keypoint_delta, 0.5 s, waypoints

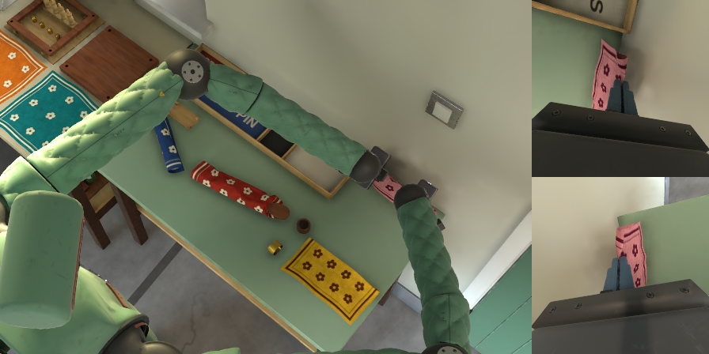R 435 1675 817, 34 84 42, -54 54 -65, 2. L 322 1672 915, 35 84 42, 54 -54 64, 2. Base. Camera 1809, 0 88 47, 100 0 0

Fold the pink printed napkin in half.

R499501499502497503508493509 L498502498503496504508493510 B500500500
